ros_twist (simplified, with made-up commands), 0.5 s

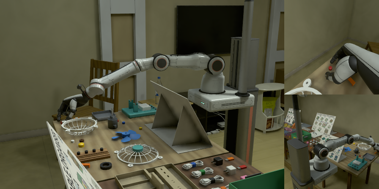R 1017 -109 23, 50 31 -81, 54 -84 2, 25, tips 21 34 176, 22 99 178, 9 62 106, -14 57 94, -30 56 84. Base. Camera 1077 1666 631, -29 -92 -26, -95 31 -1

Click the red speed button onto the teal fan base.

twist: {linear: {x: -0.002, y: 0.001, z: -0.006}, angular: {x: 0.00, y: 0.00, z: 0.00}}
gripper: {position: 0.025}
thumb: {thumb_x: 0.000, thumb_y: 0.000, thumb_z: 0.000}
index: {index_x: 0.000, index_y: 0.000, index_z: 0.000}
middle: {middle_x: 0.000, middle_y: 0.000, middle_z: 0.000}
ring: {ring_x: 0.000, ring_y: 0.000, ring_z: 0.000}
little: {little_x: 0.000, little_y: 0.000, little_z: 0.000}
cmd_vel: {linear: {x: 0.000, y: 0.000}, angular: {z: 0.000}}
